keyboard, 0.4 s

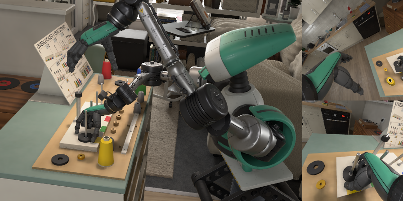R -186 721 1199, -26 90 -34, -80 0 61, 45, tips 15 5 124, 15 88 125, 7 43 74, -10 41 65, -22 39 59. L -131 376 997, 0 100 0, 99 0 15, 96, tips 15 12 123, 21 -106 124, 4 -106 125, -13 -107 122, -28 -104 102. Base. Camera 1627, 3 43 90, 100 -8 0

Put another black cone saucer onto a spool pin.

R> r62 s1 x1 ring 0 -1 1 little 0 0 1
